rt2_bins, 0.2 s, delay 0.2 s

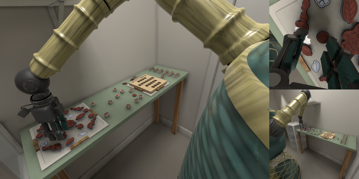R 647 162 73, 2 3 -100, 75 -67 -1, 40. Base. Camera 158 164 453, 64 -58 -51, -70 -71 -8

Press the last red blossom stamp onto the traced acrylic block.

0 130 89 131 126 128 100 164 128 128 128
